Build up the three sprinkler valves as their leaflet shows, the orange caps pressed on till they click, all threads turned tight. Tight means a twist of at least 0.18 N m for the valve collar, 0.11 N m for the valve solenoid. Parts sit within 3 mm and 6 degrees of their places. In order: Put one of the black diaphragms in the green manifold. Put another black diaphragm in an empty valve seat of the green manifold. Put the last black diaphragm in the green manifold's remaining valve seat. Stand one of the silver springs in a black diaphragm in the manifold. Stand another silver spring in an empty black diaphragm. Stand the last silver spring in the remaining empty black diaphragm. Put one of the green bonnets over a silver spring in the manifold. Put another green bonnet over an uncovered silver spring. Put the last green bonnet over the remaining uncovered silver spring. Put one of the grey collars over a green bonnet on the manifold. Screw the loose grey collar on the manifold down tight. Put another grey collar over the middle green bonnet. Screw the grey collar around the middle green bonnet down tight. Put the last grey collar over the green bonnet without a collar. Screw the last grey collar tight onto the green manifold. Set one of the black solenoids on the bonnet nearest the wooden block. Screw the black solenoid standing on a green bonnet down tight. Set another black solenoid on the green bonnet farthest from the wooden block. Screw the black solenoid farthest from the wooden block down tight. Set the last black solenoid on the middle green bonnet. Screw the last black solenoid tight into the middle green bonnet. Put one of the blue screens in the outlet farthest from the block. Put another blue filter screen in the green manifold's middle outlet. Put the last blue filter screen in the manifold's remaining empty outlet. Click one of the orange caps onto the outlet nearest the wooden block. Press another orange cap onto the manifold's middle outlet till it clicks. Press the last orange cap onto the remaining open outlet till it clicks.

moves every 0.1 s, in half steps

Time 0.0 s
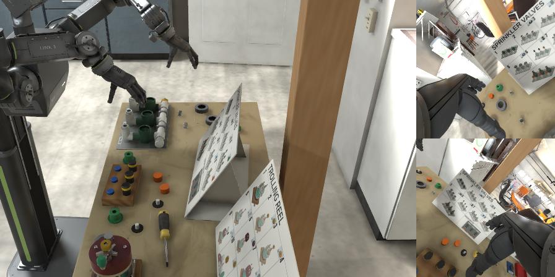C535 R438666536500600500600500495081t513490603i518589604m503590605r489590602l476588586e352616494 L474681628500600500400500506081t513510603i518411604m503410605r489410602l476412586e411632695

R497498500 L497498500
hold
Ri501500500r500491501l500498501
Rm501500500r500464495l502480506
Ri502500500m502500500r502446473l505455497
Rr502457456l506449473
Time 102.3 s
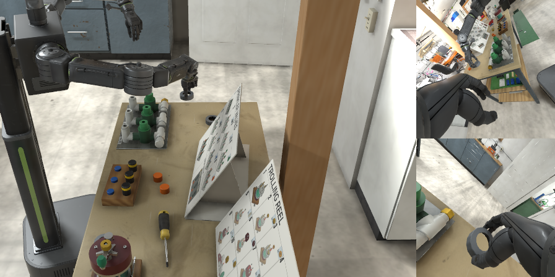C535 R474729664501600500502500600051t512508605i520572606m505572605r492534548l482534543e440669577 L412700745500600500443500582032t513483605i520439605m506439605r491466555l482468550e327659774

R374456489499470502500
R371464490499470502500e487476463 Le503498500
R369474489500470503500e488482469
R374490489500470503500e491488476 Le504504501
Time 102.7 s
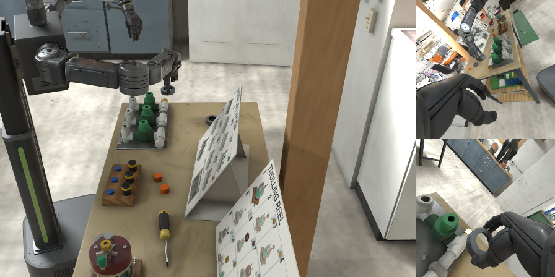C535 R454723663501600500486500599051t512508605i520572606m505572605r492534548l482534543e437665570 L412700745500600500443500582032t513483605i520439605m506439605r491466555l482468550e327658774

R384504489500472503500
R412518492499478502500
R442522495499484502500
R470518498
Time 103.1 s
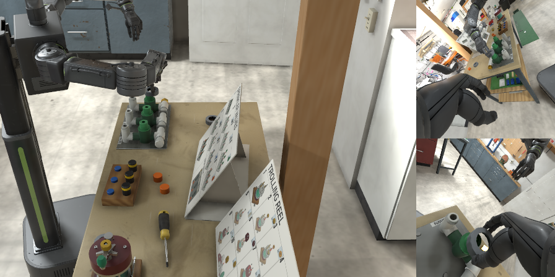C535 R439724662501600500474500596051t512508605i520572606m505572605r492534548l482534543e436665568 L412700745500600500443500582032t513483605i520439605m506439605r491466555l482468550e327659774

hold
R494504498
R497502498502498501500
R497500498
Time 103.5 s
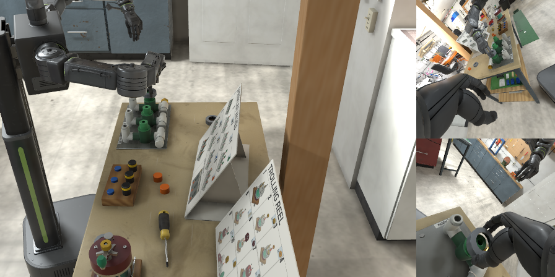C535 R437726662500600500471500596051t512508605i520572606m505572605r492534548l482534543e436666568 L412700745500600500443500582032t513483605i520439605m506439605r491466555l482468550e327659774

hold
hold
hold
R497502500
R497504500
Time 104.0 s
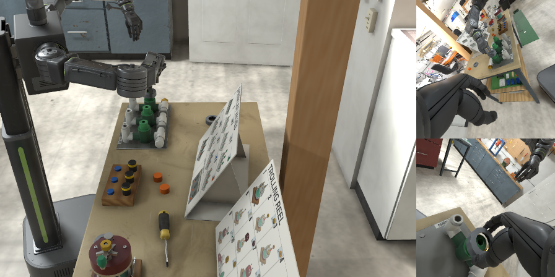C535 R437726662500600500471500596051t512508605i520572606m505572605r492534548l482534543e436666568 L412700745500600500443500582032t513483605i520439605m506439605r491466555l482468550e327659774

R497508500
R498510499
R498512499t503519498i499489499r500501499l500501499
R500514497
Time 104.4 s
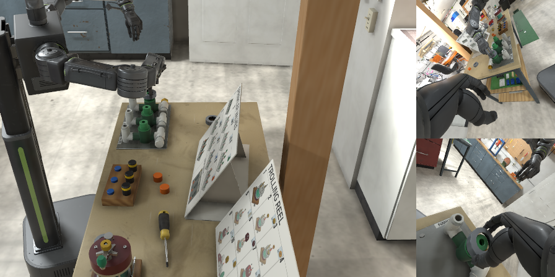C535 R437728662500600500471500596051t512508605i520572606m505572605r492535548l482535543e437667568 L412700745500600500443500582032t513483605i520439605m506439605r491466555l482468550e327659774

R500514497
R500514497
R500514497
R498516496t500520497i499490499r499501500
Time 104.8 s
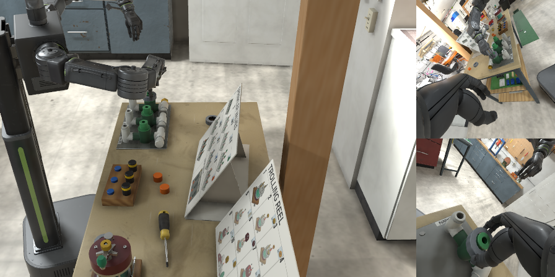C535 R437730662500600500471500596051t514507605i520572605m505571605r492535547l482535542e437668569 L412700745500600500443500582032t513483605i520439605m506439605r491466555l482468550e327659774

R498514496
R499510494
R501506496
hold
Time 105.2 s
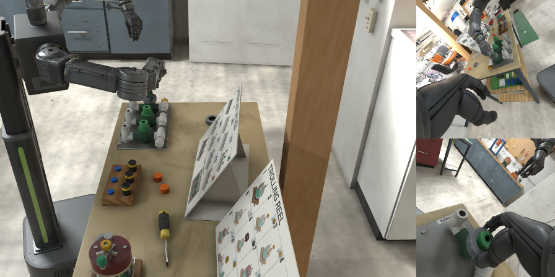C535 R437732661500600500471500596051t513508604i520572605m505572605r491536547l482535542e437669568 L412700745500600500443500582032t513483605i520439605m506439605r491466555l482468550e327659774

R500502497
R498504499
R500506497498522499500
R498504496498560499500
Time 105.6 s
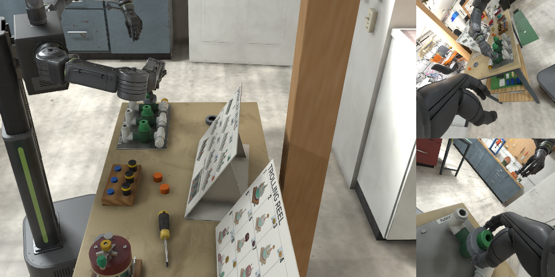C535 R437733661500600500473500596051t513508604i520572605m505572605r491536547l482535542e437669568 L412700745500600500443500582032t513483605i520439605m506439605r491466555l482468550e327659774

R496504495498594499500e491504481 Le503498500
R495504496500618500500
R497502498503632500500t501517498i499488500m500490499
R500502497504644498500
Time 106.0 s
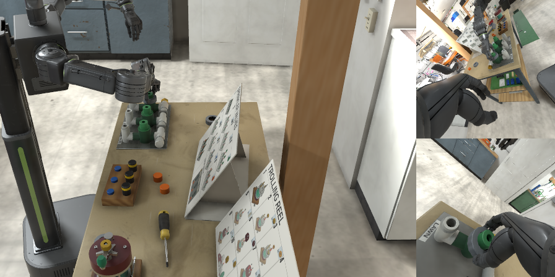C535 R437733661500600498528502596051t511509604i520573605m505573605r491536547l482535542e436671566 L411700746500600500443500582032t513483605i520439605m506439605r491466555l482468550e327659774

R501500498505638496500e519536559
R501500498505602496500
hold
hold
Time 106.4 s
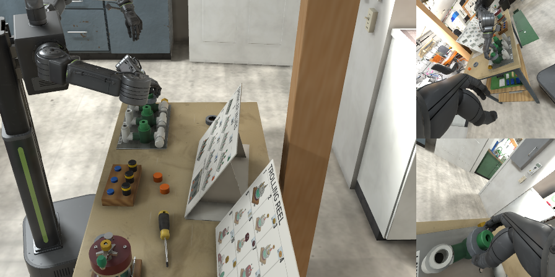C535 R437733661500600500578500563051t512508604i521572605m505572605r491536547l482535542e438676573 L411700745500600500443500582032t513483605i520439605m506439605r491466555l482468550e327659774

R500500497
Rt502519498
hold
Rt502514499i499493500m500494500
R500500497500498500500t500504500i500498500m500498500
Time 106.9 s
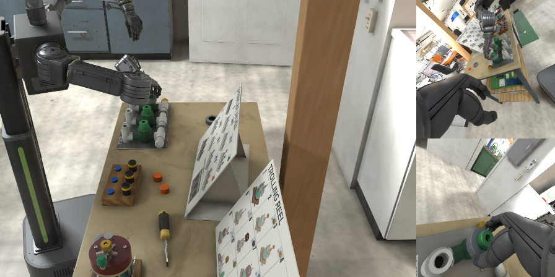C535 R437733661500600500580500560052t513508604i521572605m505572605r491536547l482535542e438676574 L412700745500600500443500582032t513483605i520439605m506439605r491466555l482468550e327659774

R500500497500496500500t500499500i500501500m500501500
Rt500499500i500501500m500501500
Rt500499500i500502500m500502500
Rt499498500i500502500m500503500
